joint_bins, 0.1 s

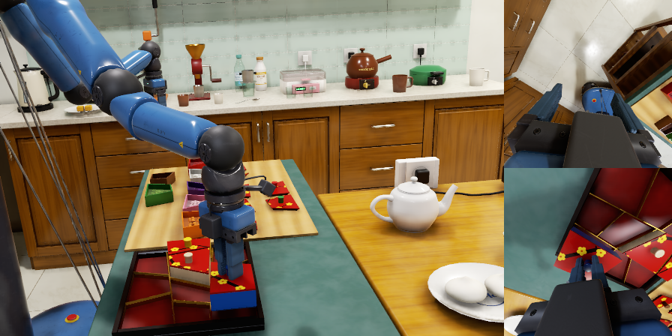R joints 81 45 40 0 -85 88, 178 -803 89, 0 0 -100, -19 98 0, 16. L joints 10 24 92 0 -115 -10, 555 298 167, 0 0 -100, 0 -100 0, 94. Torso joints 694. Base. Camera -232 -1492 531, 53 79 -31, 82 -57 -5

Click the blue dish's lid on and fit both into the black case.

128 130 118 128 136 128 0 128 128 128 128 128 128 255 128 128 128 128
